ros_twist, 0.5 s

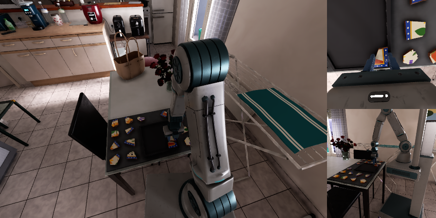R 381 76 808, 1 0 -100, 22 -98 0, 38. Base. Camera 3 147 1490, 68 -3 -74, -4 -100 0

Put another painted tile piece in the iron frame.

twist: {linear: {x: 0.000, y: -0.003, z: -0.017}, angular: {x: 0.00, y: 0.00, z: -0.02}}
gripper: {position: 0.034}
cmd_vel: {linear: {x: 0.000, y: 0.000}, angular: {z: 0.000}}
